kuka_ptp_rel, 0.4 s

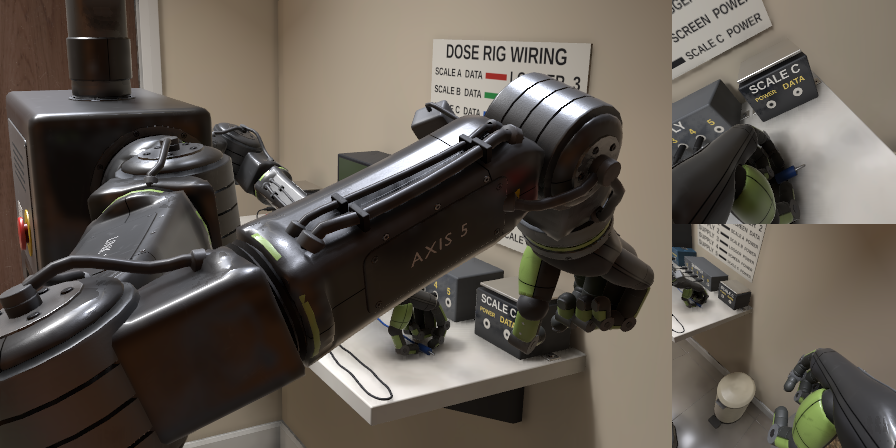R joints 97 118 -75 122 117 -71 -7, 280 -421 261, 0 23 -97, 96 26 6, 10, tips 18 29 106, 17 65 108, 6 43 74, -10 40 66, -21 39 60. L joints 78 36 -109 105 26 -56 106, 512 89 -4, 8 -22 -97, -99 -9 -6, 9, tips 17 -30 105, 18 -65 108, 7 -43 74, -10 -40 66, -22 -39 59. Torso joints 455. Base. Camera -129 -841 504, 44 86 -25, 89 -46 1

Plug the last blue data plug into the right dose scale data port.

R: PTP_REL {A1 0.02, A2 0.06, A3 0.01, A4 0.04, A5 0.02, A6 -0.02, A7 -0.01}
R: GRIP(10.2)
L: PTP_REL {A1 0.45, A2 0.26, A3 0.25, A4 0.59, A5 0.54, A6 -0.39, A7 -0.32}
L: GRIP(0.7)
L: SET_thumb({thumb_x 0.0, thumb_y -2.4, thumb_z -0.1})
L: SET_index({index_x 1.5, index_y 6.3, index_z 0.2})
